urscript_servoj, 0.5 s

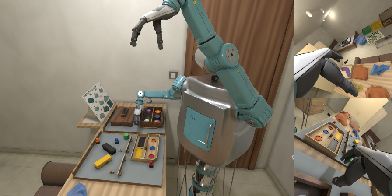R joints -42 40 54 96 92 -80 -75, 187 -547 103, -1 0 -100, 78 63 -1, 62, tips 15 8 124, 24 86 126, 6 85 126. L joints 146 -21 -11 14 14 -108 24, 447 8 775, 20 0 -98, -98 0 -20, 96, tips 15 12 123, 21 -106 124, 4 -106 125. Torso joints 437. Base. Camera 801 566 847, -49 -78 -39, -85 53 -1
servoj([-0.7312, 0.6989, 0.9374, 1.6718, 1.6089, -1.4004, -1.3064]) # right
rq_move(91) # right
set_thumb([0.015, 0.008, 0.124]) # right
set_index([0.024, 0.086, 0.126]) # right
set_middle([0.006, 0.085, 0.126]) # right
servoj([2.5419, -0.3618, -0.1988, 0.2435, 0.2403, -1.8846, 0.4221]) # left
rq_move(0) # left
set_thumb([0.015, 0.012, 0.123]) # left
set_index([0.021, -0.106, 0.124]) # left
set_middle([0.004, -0.106, 0.125]) # left
set_torso([0.437])
set_base([0.000, 0.000, 0.0000])

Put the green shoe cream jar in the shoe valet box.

servoj([-0.5030, 0.7840, 0.6408, 1.7334, 1.3822, -1.1449, -0.8346]) # right
rq_move(90) # right
set_middle([0.006, 0.084, 0.126]) # right
servoj([2.5349, -0.3639, -0.1721, 0.2542, 0.2110, -1.8904, 0.4196]) # left
set_base([0.000, 0.000, 0.0001])
